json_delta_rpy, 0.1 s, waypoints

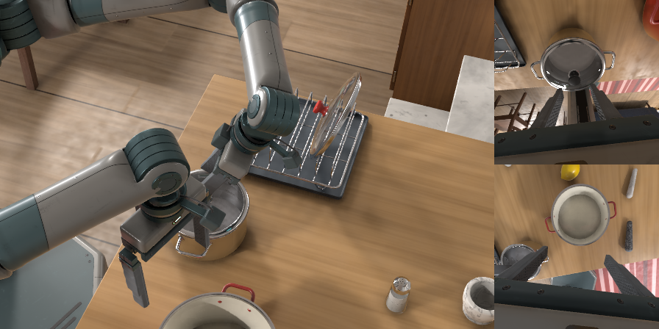R 659 60 272, 0 0 -100, 0 -100 0, 128. L 524 278 165, -45 -21 -87, 42 -91 0, 60. Camera 1128 -331 1267, -40 49 -78, 77 63 0

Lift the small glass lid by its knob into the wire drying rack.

{"right": {"position": {"x": 0.3, "y": 0.1, "z": 0.0}, "rotation": {"roll": 0.1, "pitch": 0.1, "yaw": 0.0}}, "left": {"position": {"x": 0.0, "y": 1.3, "z": -35.7}, "rotation": {"roll": -0.1, "pitch": 0.0, "yaw": 0.1}}}
